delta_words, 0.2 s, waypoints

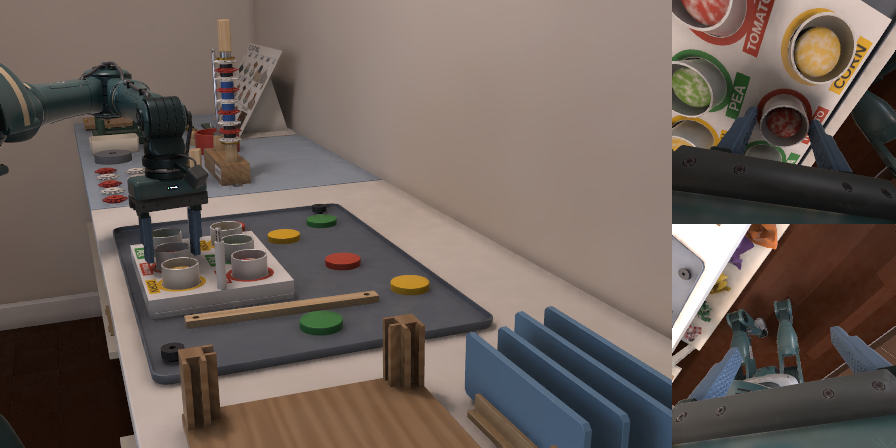R -419 152 698, 0 100 0, -27 0 -96, 110. L -264 389 1177, -1 100 0, -87 -1 -49, 63. Base. Camera 448, -1 29 96, 100 2 0

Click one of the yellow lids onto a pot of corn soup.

R tipaway 0 L right 3 up 19 away 3 tipright 1 B501500500
